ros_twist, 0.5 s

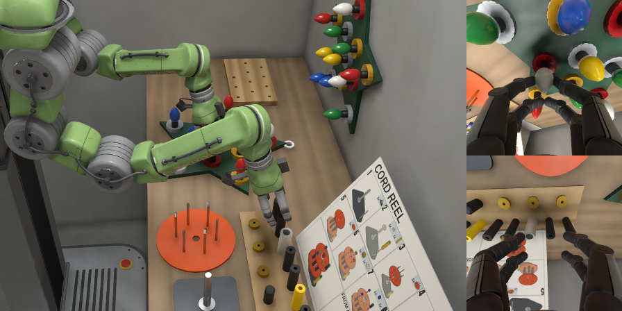R 541 -271 971, 34 0 -94, 0 100 0, 61, tips 18 -38 147, 18 38 147, -18 38 147, -18 -38 146. L 438 -3 918, 28 -20 -94, 59 81 0, 23, tips 18 19 147, 18 -20 147, -18 -7 142, -18 8 143. Base. Camera 292 -1079 1879, 13 73 -67, 99 -12 6

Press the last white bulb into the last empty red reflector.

right_twist: {linear: {x: 0.000, y: 0.000, z: 0.000}, angular: {x: 0.00, y: 0.00, z: 0.00}}
right_gripper: {position: 0.061}
right_thumb: {thumb_x: 0.000, thumb_y: 0.000, thumb_z: 0.000}
right_index: {index_x: 0.000, index_y: 0.000, index_z: 0.000}
right_middle: {middle_x: 0.000, middle_y: 0.000, middle_z: 0.000}
right_ring: {ring_x: 0.000, ring_y: 0.000, ring_z: 0.000}
left_twist: {linear: {x: -0.001, y: -0.002, z: -0.015}, angular: {x: 0.00, y: 0.00, z: 0.00}}
left_gripper: {position: 0.007}
left_thumb: {thumb_x: 0.000, thumb_y: -0.021, thumb_z: -0.013}
left_index: {index_x: 0.000, index_y: 0.031, index_z: -0.018}
left_middle: {middle_x: 0.000, middle_y: 0.027, middle_z: -0.016}
left_ring: {ring_x: 0.000, ring_y: -0.030, ring_z: -0.015}
cmd_vel: {linear: {x: 0.000, y: 0.000}, angular: {z: 0.000}}
